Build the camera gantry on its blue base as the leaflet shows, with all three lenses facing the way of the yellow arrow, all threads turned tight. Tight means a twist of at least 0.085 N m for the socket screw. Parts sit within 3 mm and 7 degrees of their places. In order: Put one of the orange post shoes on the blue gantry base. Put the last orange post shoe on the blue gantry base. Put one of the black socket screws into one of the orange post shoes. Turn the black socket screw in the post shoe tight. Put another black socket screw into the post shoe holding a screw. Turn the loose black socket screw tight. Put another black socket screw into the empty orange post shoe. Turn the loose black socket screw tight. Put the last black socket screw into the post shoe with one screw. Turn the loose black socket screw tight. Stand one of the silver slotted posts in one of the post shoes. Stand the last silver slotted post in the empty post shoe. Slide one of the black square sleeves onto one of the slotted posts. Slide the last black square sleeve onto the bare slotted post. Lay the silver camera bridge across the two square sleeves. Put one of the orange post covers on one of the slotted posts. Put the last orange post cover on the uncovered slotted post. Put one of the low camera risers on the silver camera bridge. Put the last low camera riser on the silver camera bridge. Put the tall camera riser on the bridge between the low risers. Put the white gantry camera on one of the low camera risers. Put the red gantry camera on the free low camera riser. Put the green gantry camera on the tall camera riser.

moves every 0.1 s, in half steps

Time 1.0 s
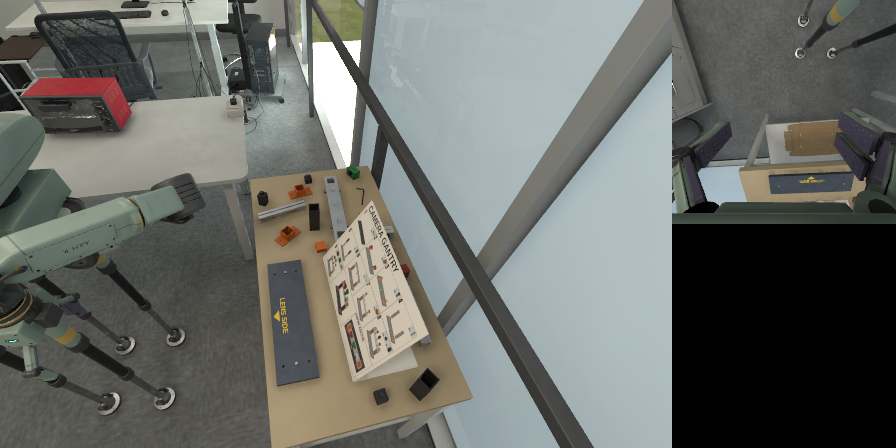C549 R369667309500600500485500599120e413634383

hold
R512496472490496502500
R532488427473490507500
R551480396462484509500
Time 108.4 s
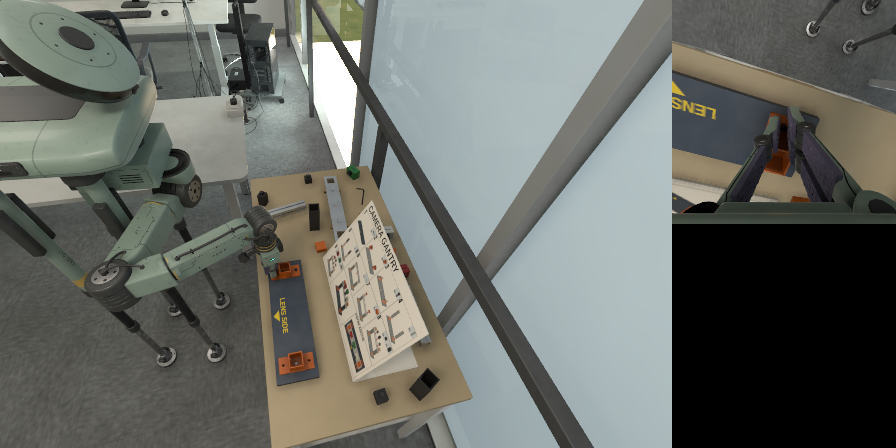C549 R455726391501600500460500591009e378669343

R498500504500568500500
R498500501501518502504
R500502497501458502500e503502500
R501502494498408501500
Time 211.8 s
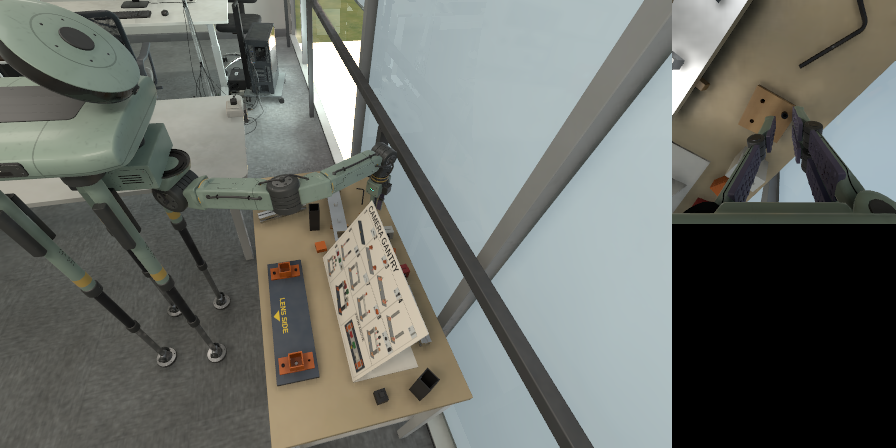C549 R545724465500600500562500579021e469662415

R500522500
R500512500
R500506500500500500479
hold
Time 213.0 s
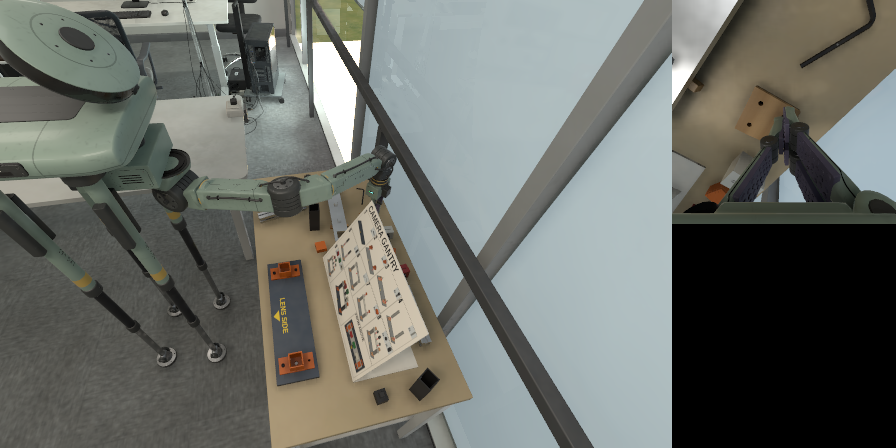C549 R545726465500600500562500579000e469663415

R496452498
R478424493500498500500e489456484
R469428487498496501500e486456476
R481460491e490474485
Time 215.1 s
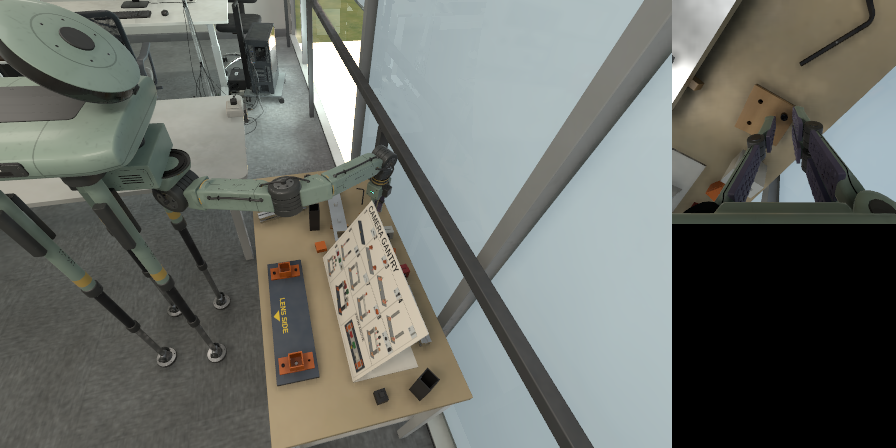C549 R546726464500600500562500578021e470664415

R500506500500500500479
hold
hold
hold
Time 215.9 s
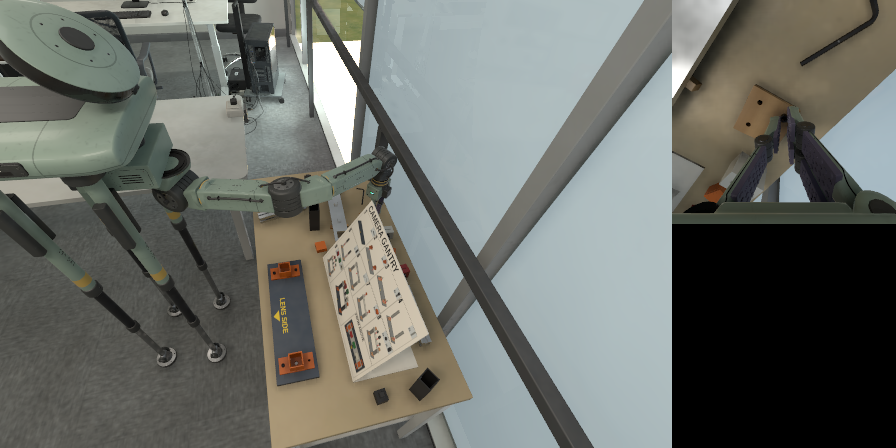C549 R546727464500600500562500578008e470664415

R500496500
R500478500e498480504
R496452498
R480424492500498500500
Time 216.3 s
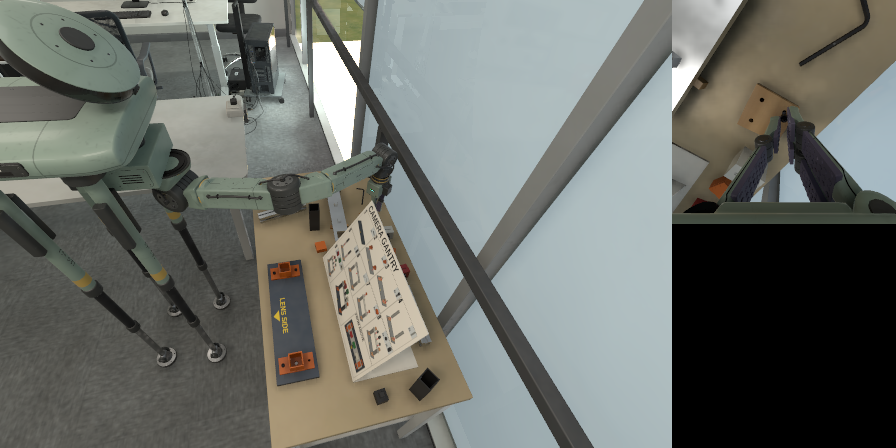C549 R545722464500600500562500578008e469661416

R457408484501494502500
R432414469501492502500e466446431
R414432458500492503500e452446414
R404450447500492503500e442454406
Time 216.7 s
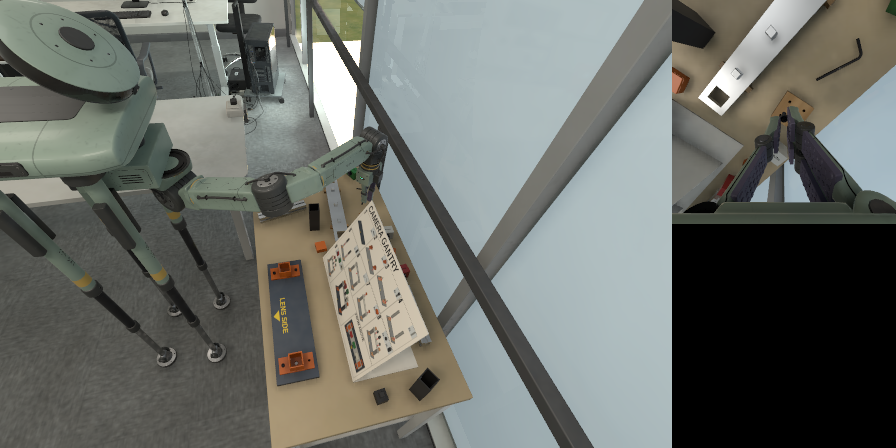C549 R532704458501600500558500581008e462649401

R400464441500492503500e435466404
R400474433501490504500e432480406
R402482427501490504500e432506406
R408486421500490503500e429518408
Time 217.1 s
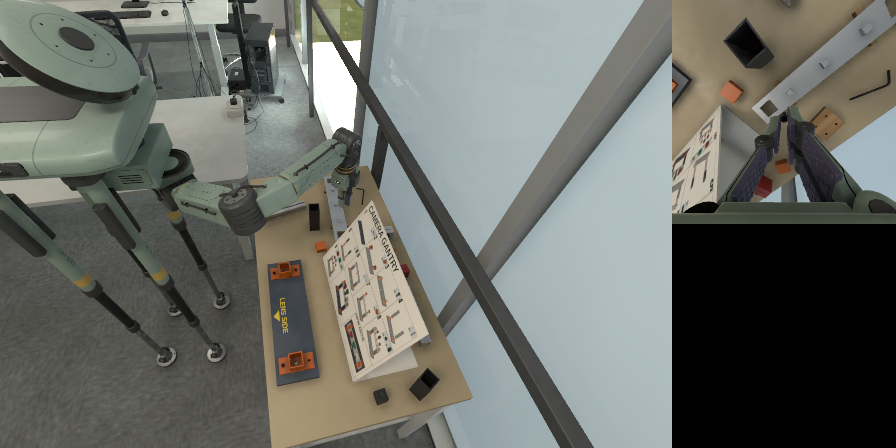C549 R511697444501600500552499585008e447645379

R412490415500490503500e420514414
R417494409501488504500e412508423
R421496401500488503500e405510427
R431496397500488503500e404512436
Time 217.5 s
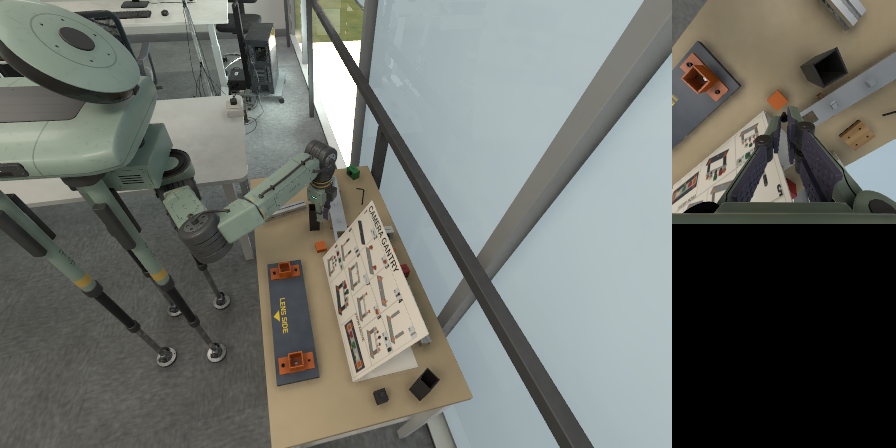C549 R493696424501600500545500589008e428647361

R440496393500488503500e400502448
R449498389500490503500e401506457
R455498383500490503500e408518462
R466500382501488502500e421524470
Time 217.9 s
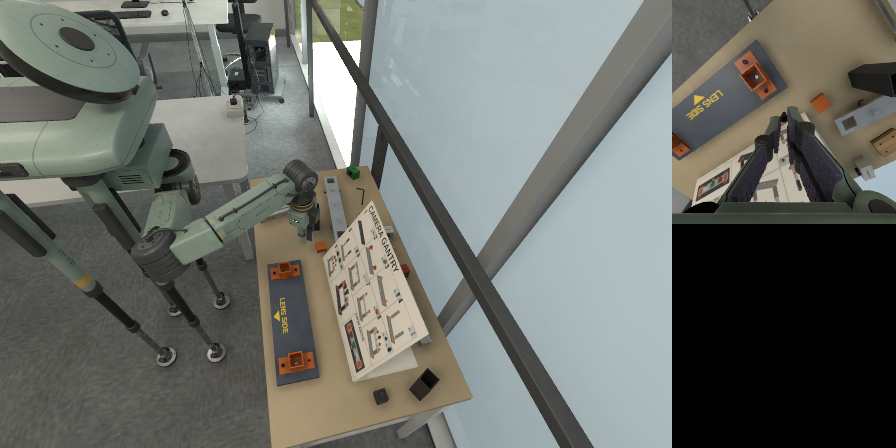C549 R481695399500600500537500593008e407650351

R475500381500488500500e430524476
R486500378498488501500e445518485
R493504378498488501500e455504492
R503506378497490500500e472504495
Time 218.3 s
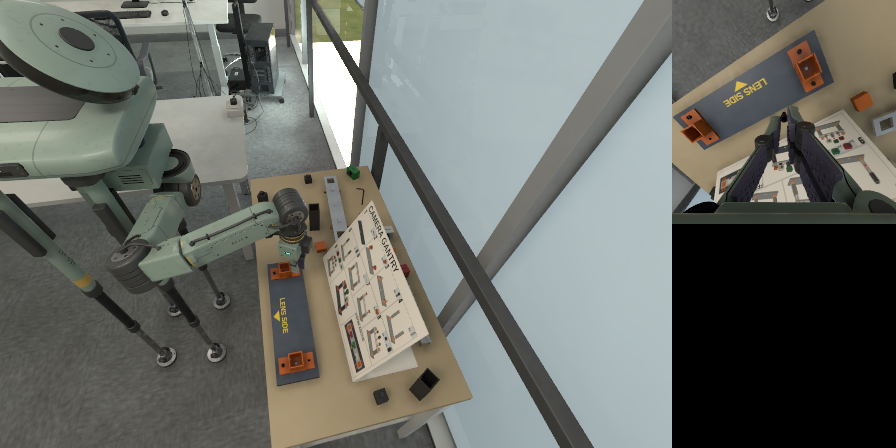C549 R478695373499600501528499596008e394654347

R510508375497490500500e485510496
R517514381497490500500e502516496
R524520381497490500500e518518497
R531528383497492500500e529520499
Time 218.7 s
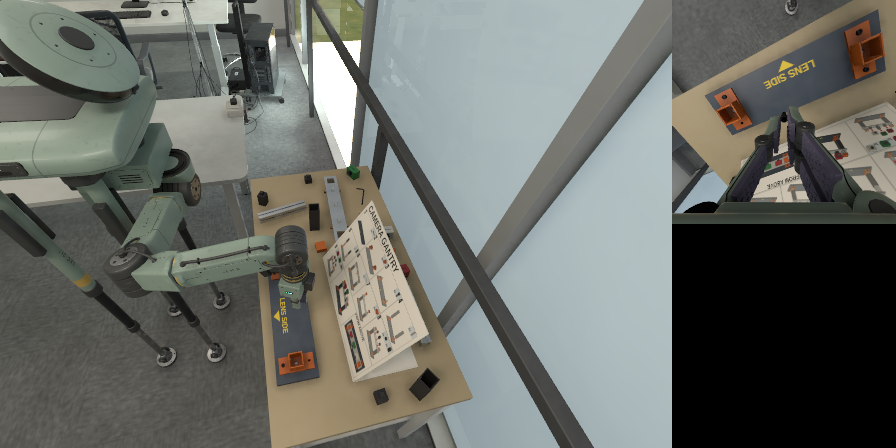C549 R482698347499600501521499598008e394657346

R535540390499492498500e540522501
R537558403499492498500e541526503
R535574417497492500500
R527576447496494498500
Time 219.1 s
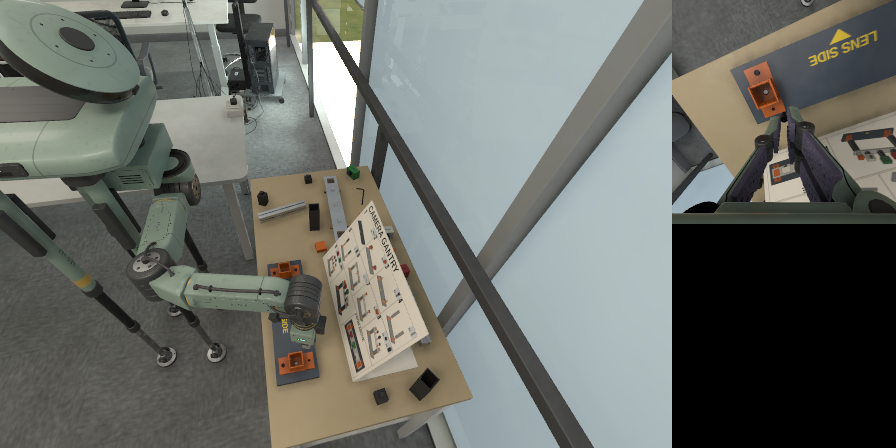C549 R489709325499600502515499599008e404663347

R514568475496496498500
R507538493
R504514499
R501502502
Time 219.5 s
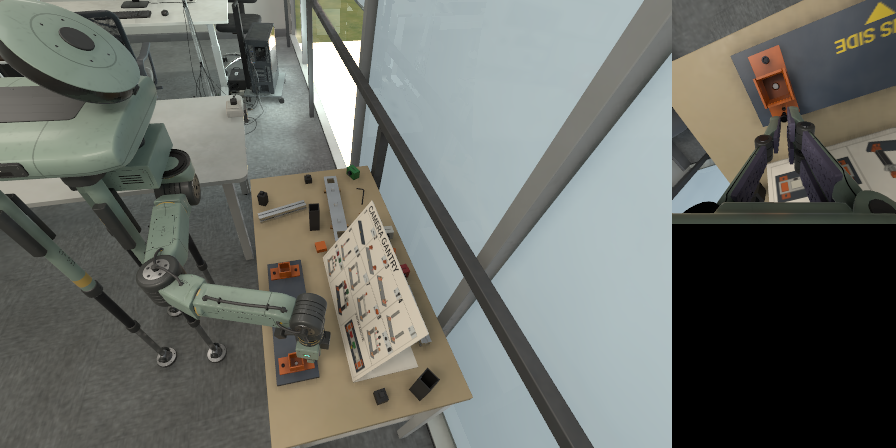C549 R491719322500600500513500599008e405668346

hold
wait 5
R498502501
R498504501
R499508498
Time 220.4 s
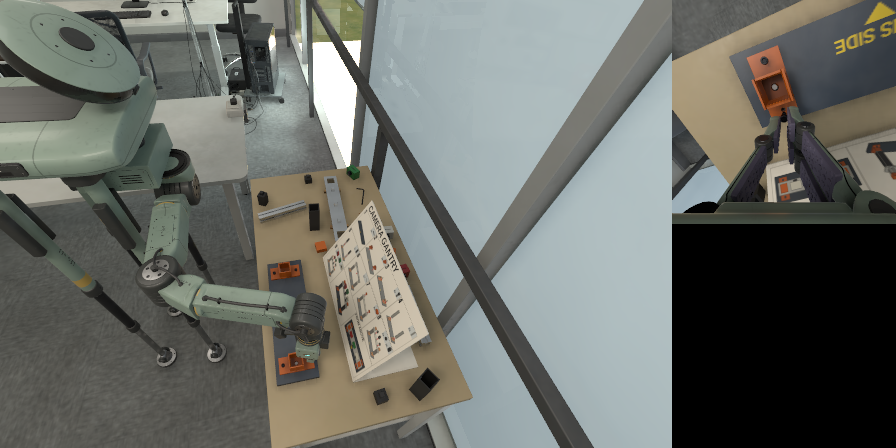C549 R491719322500600500513500599008e405668346

R499510498
R500510500
R500508500
R500508500
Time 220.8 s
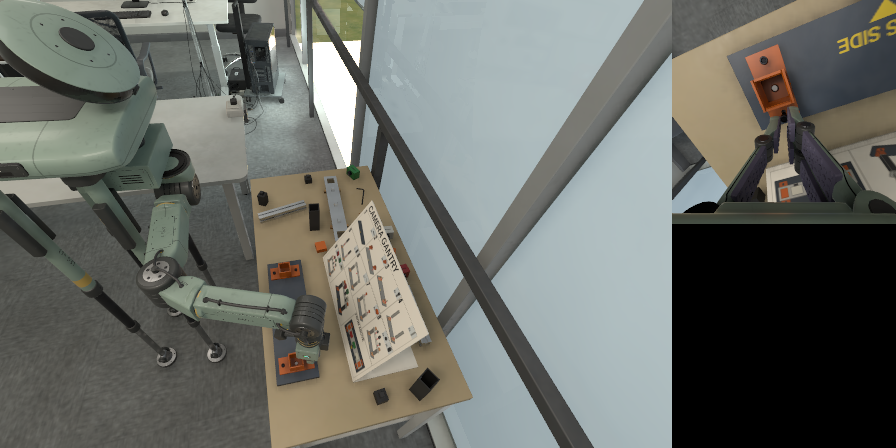C549 R491721322500600500513500599008e405669346

R500510500
R500510500
R500510500
R500510500
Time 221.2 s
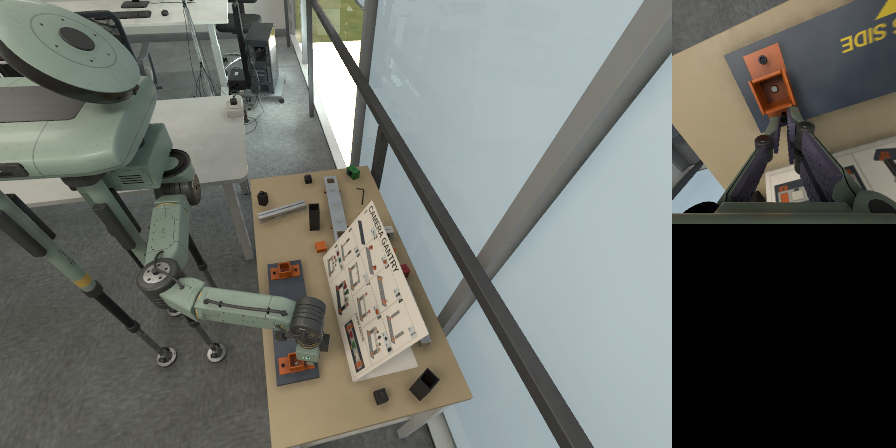C549 R491723322500600500513500599008e404671346

R500510500
R500510500
R500510500
R501508502
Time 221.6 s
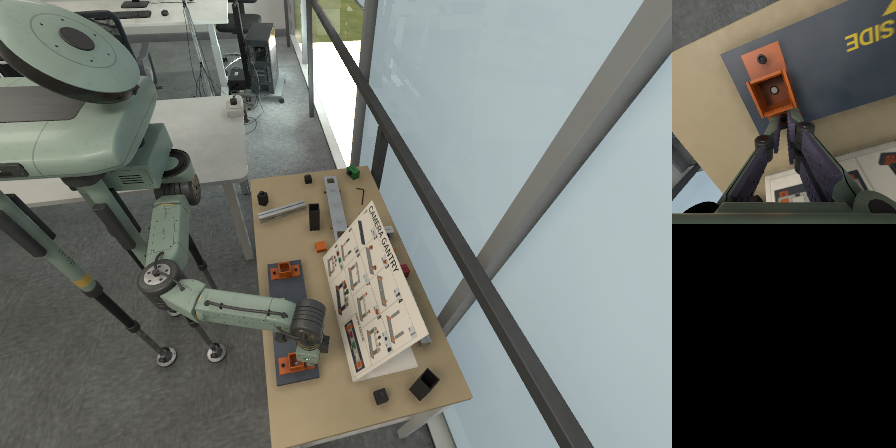C549 R491725322500600500513500599008e404672346

R500500500
hold
hold
R501500502
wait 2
R500500500500548500500
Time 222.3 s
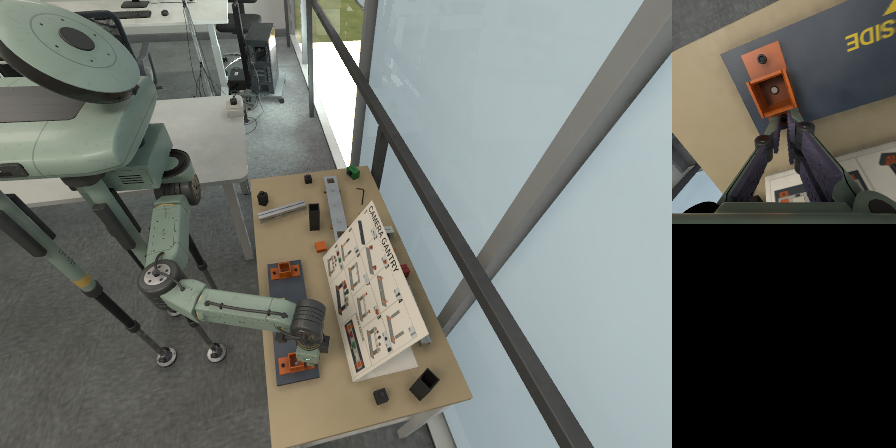C549 R491725322500600500513500599008e404672346

R499500498500590500500e500502500
R499500498502578499500
R498500501502540499510
R501502504500474500504e500496500
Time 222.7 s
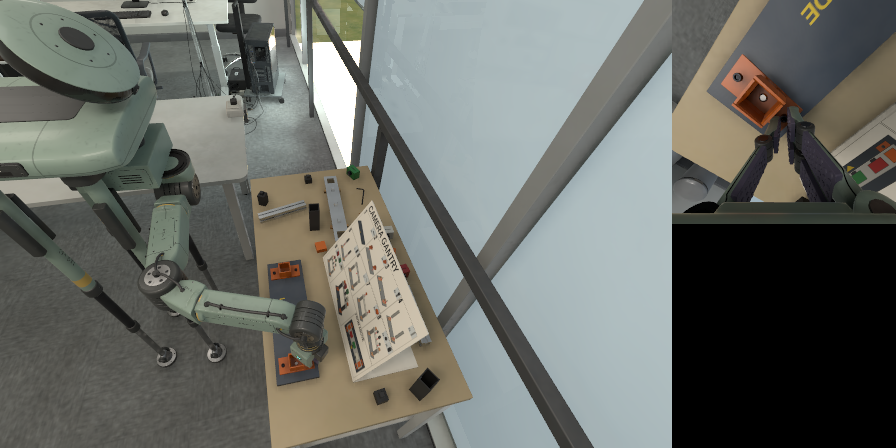C549 R491725321500600500559500581008e404672346

R503502508500414500500
R502504506500388500500e502504499
R502506506500400500488
R501504502500478500500
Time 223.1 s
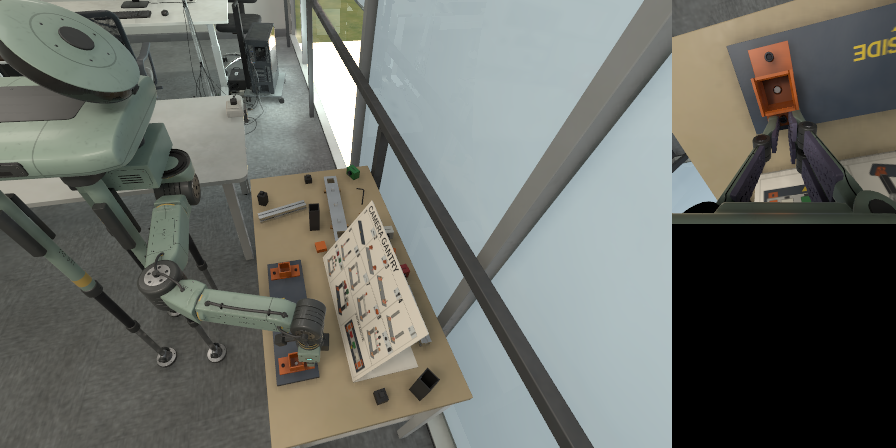C549 R491726322500600499493501600010e404673346

R502502499503568500500e503498500
R499502496502610499500
R499502496500608500500e498498501
R499502498500570500500
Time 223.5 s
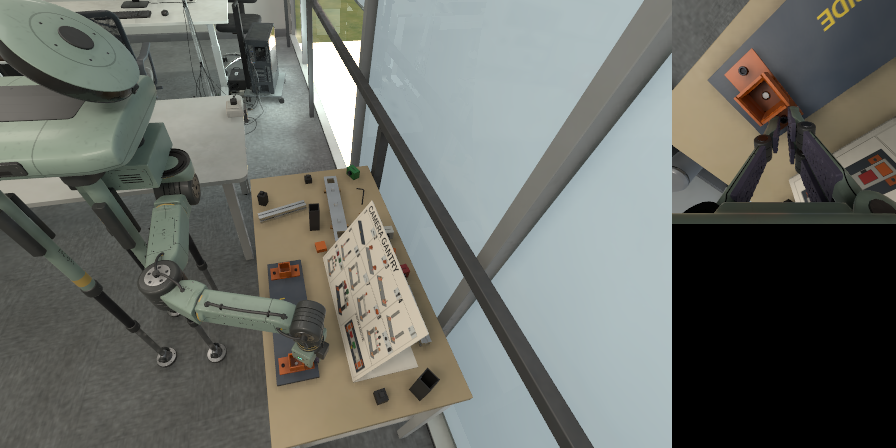C549 R491726321500600500553500585009e404672346

R501502502500518500510
R502502503502458499503
R503502505502408499500e500502500
R502500506500388500500
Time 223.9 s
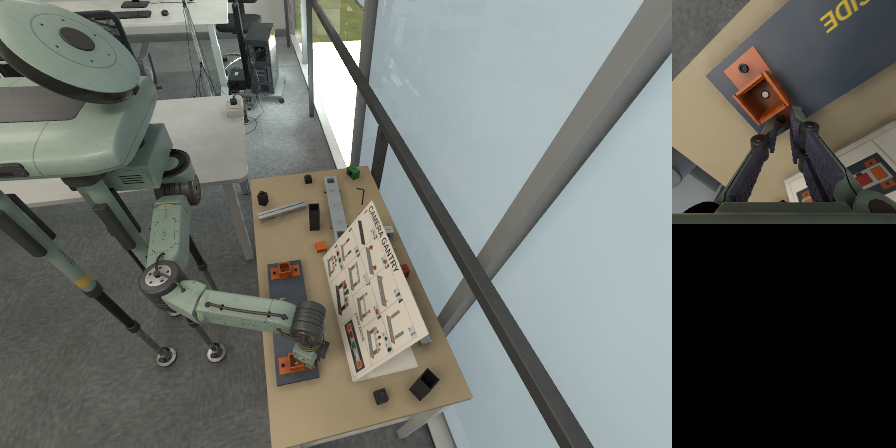C549 R491726322500600500530500595013e405673346

R500500507500402500487
R501500502500482500500e500496500
R502500499500566500500
R499500496500608500500
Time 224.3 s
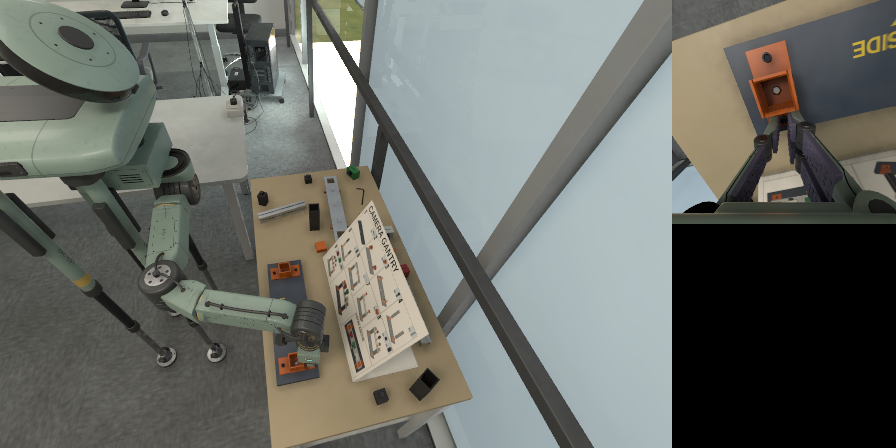C549 R491726322500600500514500599009e404673346

R499500496500608500500e498496501
R499500498500568500500
R500498500500520500510
R502498503500460500504
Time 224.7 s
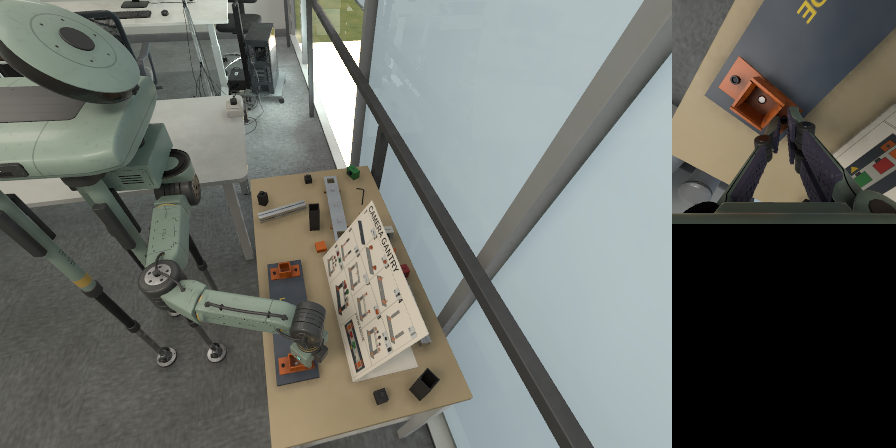C549 R491726321499600500560500580009e404672346

R505498507500410500500
R502500506500388500500e497500500
R502502506502398499487
R501502502502480499500
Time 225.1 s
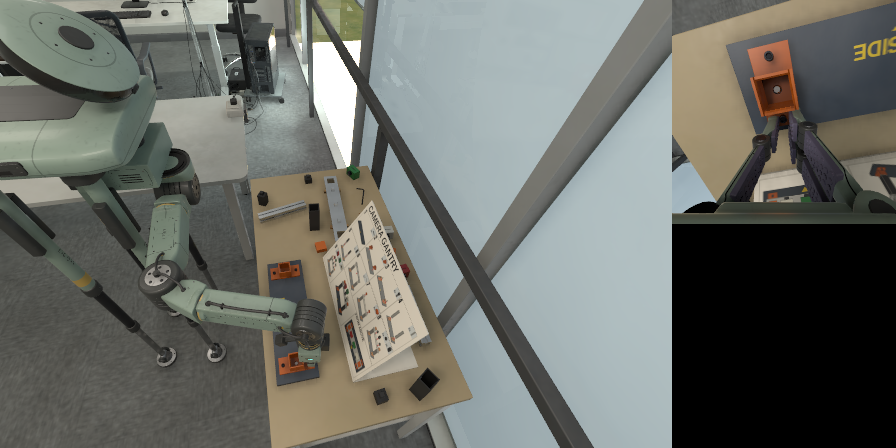C549 R491726322500600500493500600010e404673346

R499502498500568500500e500498500
R499500496500610500500
R498500497500608500500e500500500
R499500498502570499500
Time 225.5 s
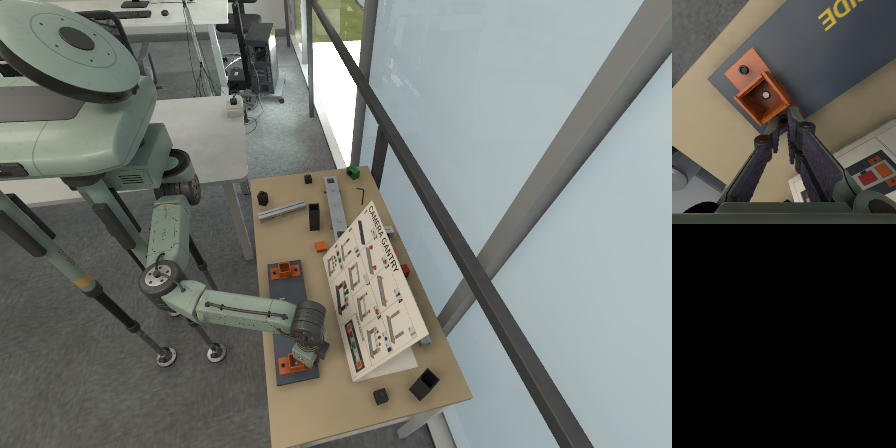C549 R491726321500600500552501585009e404673346

R498500501502522499510
R501500504500460500504e500494500
R503500508500410500500
R502500506500386500500
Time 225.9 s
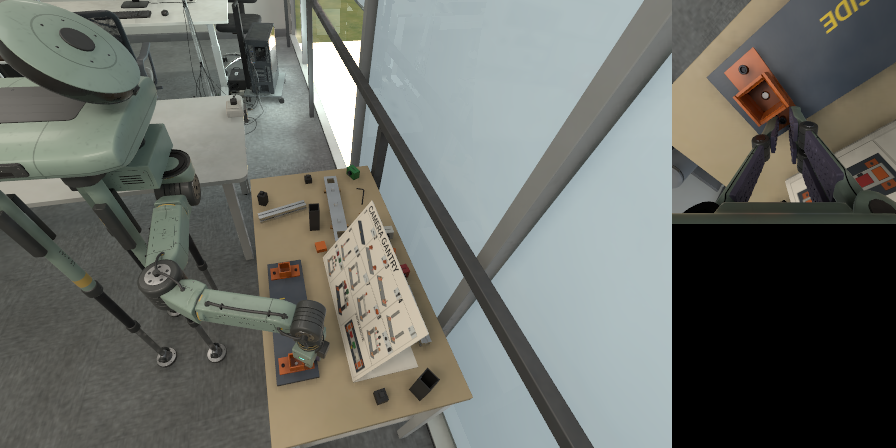C549 R491726322500600500531500595013e404672346

R502500506500398500487e502500499
R501500502500482500500
R502500499502568499500
R499500496502608499500e503496500
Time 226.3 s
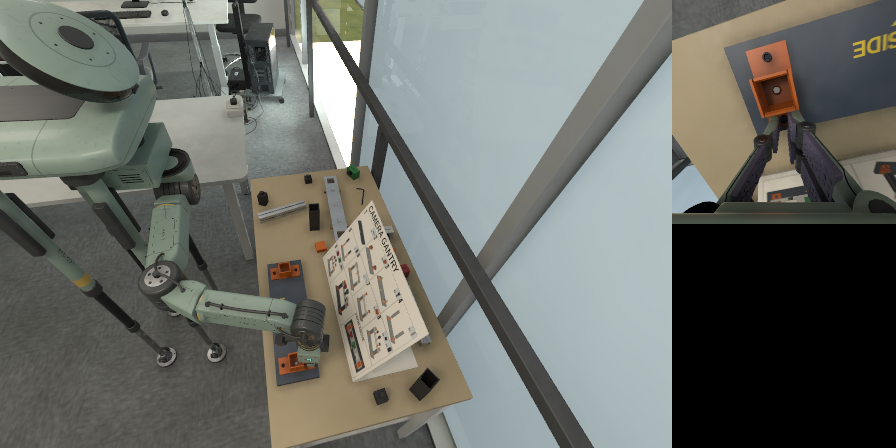C549 R491726322500600500514500599009e404673346

R498500497500608500500
R499500498500570500500
R500500500500520500510
R502500503500458500503
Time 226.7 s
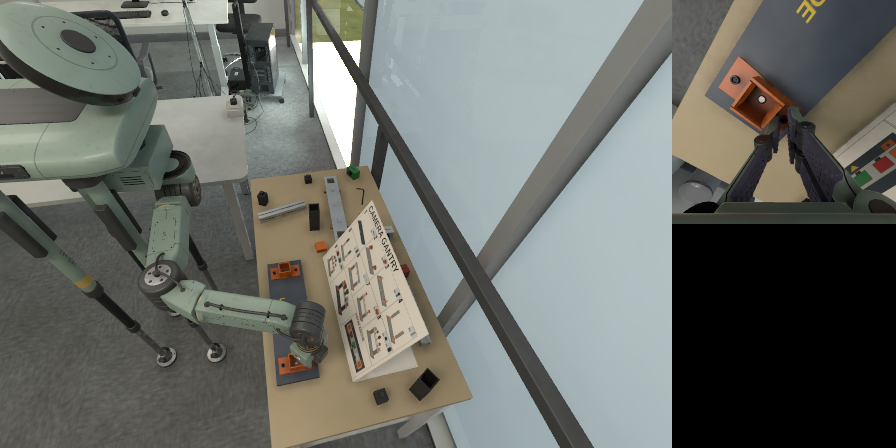C549 R491726321500600500560500580010e404672346

R502500506500408500500e502498499
R502500506500388500500
R502500506500400500487
R501500502500480500500e500502500
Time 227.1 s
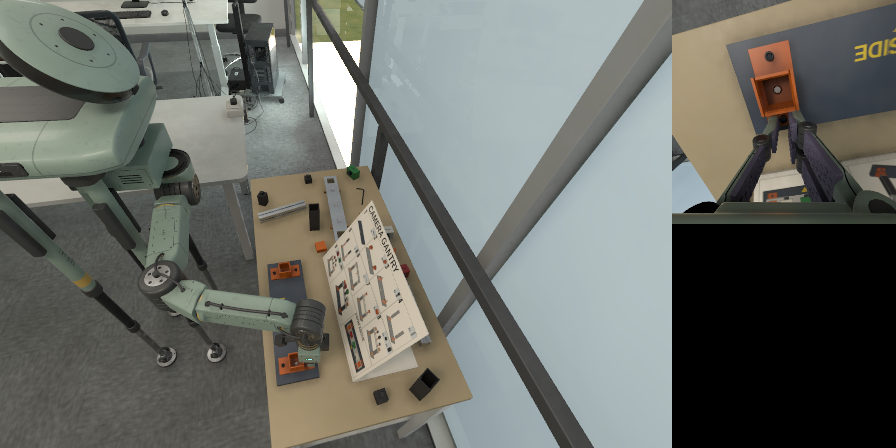C549 R491726322500600500500500600011e404673346

R502500499502570499500
R499500496502608499500e500496500
R499500496500606500500
R499500498500572500500
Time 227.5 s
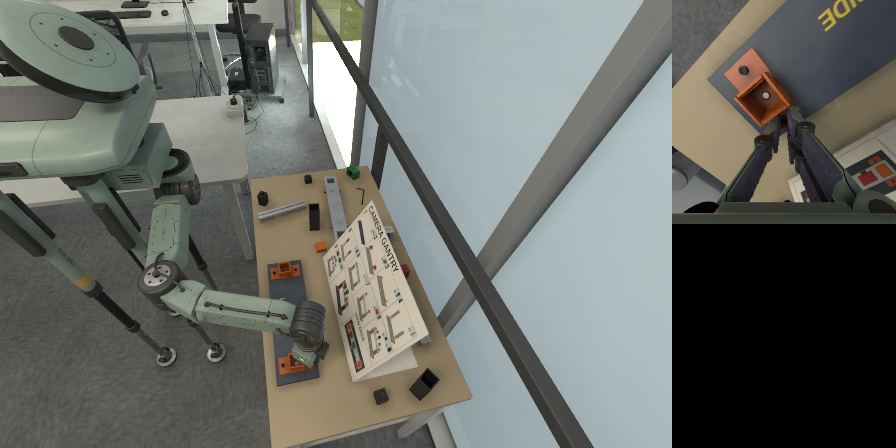C549 R491726321500600500553500585009e404673346

R501500502500520500510
R502500503500460500504e500496500
R503500508500408500500
R502500506500386500500e500496500
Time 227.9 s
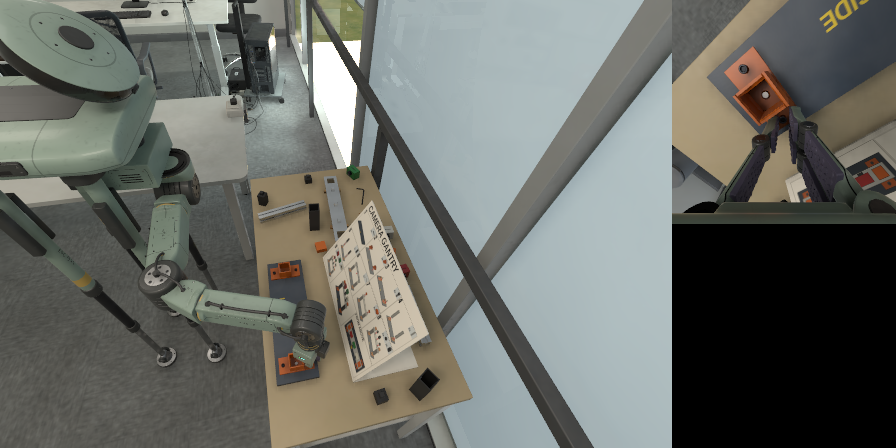C549 R491726322500600499531501595013e404673346

R502500506501400502487
R501500502500482500500
R502500499502568499500e500500500
R499498496502608499500
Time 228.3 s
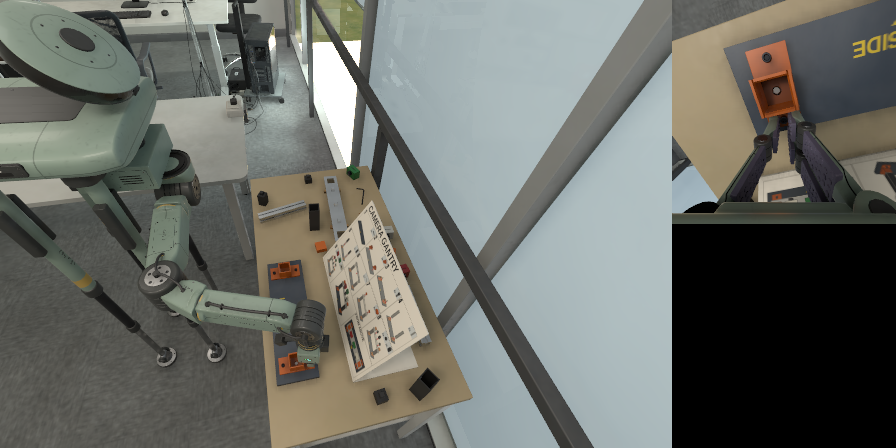C549 R491726322500600500515500599009e404673346

R499498496500608500500
R499498498500568500500e500498500
R501498502500520500510
R502498503500460500503
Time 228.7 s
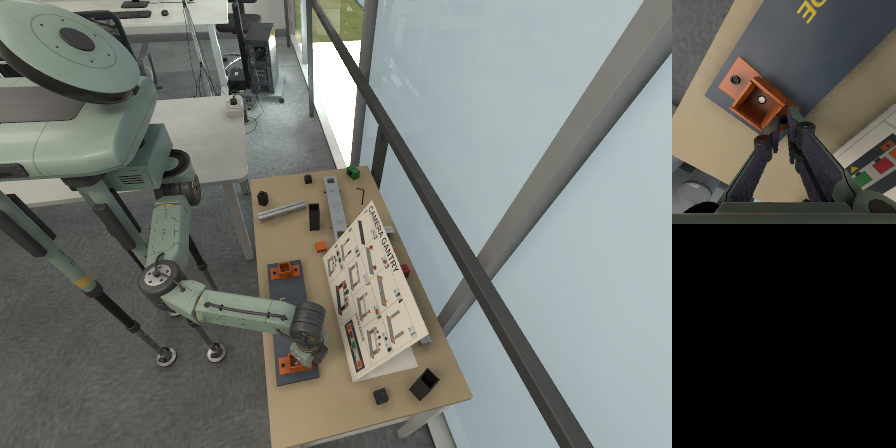C549 R491726321500600500560500580011e404672346

R503500505500410500500e500500500
R502500506500386500500
R500500507500400500488
R501502502500482500500e497498500
